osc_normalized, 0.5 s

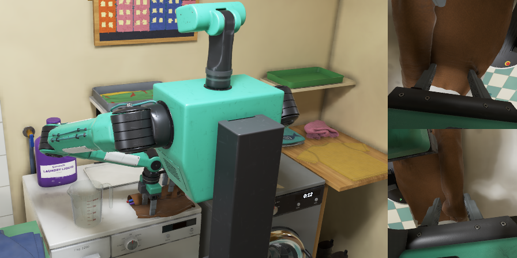R 482 -69 58, 2 13 -99, 100 0 2, 46. L 428 40 16, 6 3 -100, -100 2 -6, 64. Base. Camera -1005 691 991, 80 -47 -38, -49 -87 5

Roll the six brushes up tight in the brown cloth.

[-0.167, -0.001, 0.020, 0.001, -0.018, 0.000, 0.29, 0.000, 0.000, 0.000, 0.000, 0.000, 0.000, -0.18, 0.000, 0.000, 0.000]
